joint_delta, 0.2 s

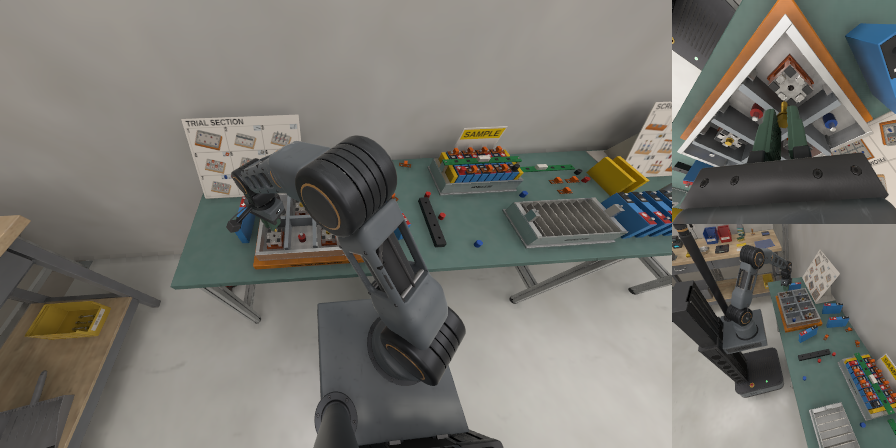R joints -42 32 95 0 54 -103, 420 322 149, -1 -2 -100, 57 82 -2, 12. Torso joints 522. Base. Head -5 56. Camera 11 161 718, 56 -5 -83, -9 -100 0

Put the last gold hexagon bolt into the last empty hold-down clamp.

R491531485502481474488 B500500500 E500499
